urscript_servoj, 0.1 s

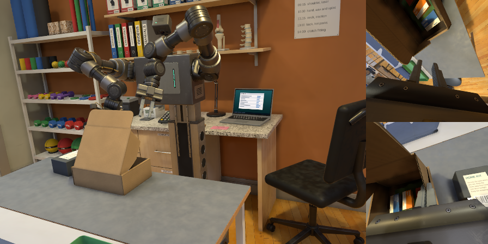R joints 107 5 -128 121 -75 -48 35, 569 -130 169, 76 -3 -64, -6 -100 -3, 2. L joints 128 17 -118 125 -66 -10 55, 529 144 287, 53 1 -85, -55 76 -33, 26. Torso joints 744. Base. Camera 1538 858 546, -86 -46 -24, -45 89 -7
servoj([1.8719, 0.0904, -2.2343, 2.1138, -1.3019, -0.8302, 0.6099]) # right
rq_move(250) # right
servoj([2.2264, 0.2943, -2.0540, 2.1855, -1.1540, -0.1704, 0.9612]) # left
rq_move(194) # left
set_torso([0.744])
set_base([0.000, 0.000, 0.0000])

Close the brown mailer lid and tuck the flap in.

servoj([1.8709, 0.0967, -2.2325, 2.1121, -1.2943, -0.8260, 0.5993]) # right
rq_move(255) # right
servoj([2.2548, 0.2679, -2.0009, 2.0526, -1.1688, 0.0163, 1.1748]) # left
set_base([0.000, 0.000, 0.0001])
